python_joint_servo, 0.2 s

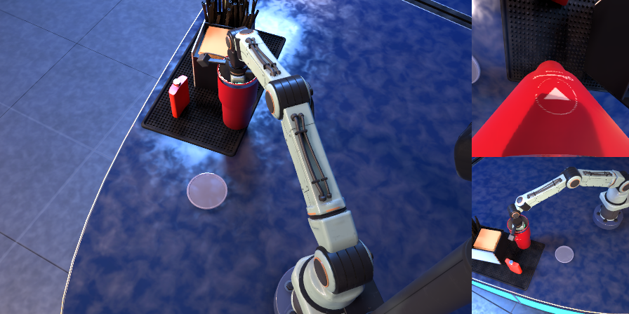R joints 88 62 -2 55 -5 62 -70, 15 -524 1150, 0 0 -100, -26 -97 0, 43. Camera 245 156 2028, -17 -50 -85, -96 29 2
arm.servo_j([1.533, 1.085, -0.039, 0.964, -0.079, 1.090, -1.223])
arm.gripper.move(0.043)

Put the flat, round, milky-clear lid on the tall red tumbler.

pass
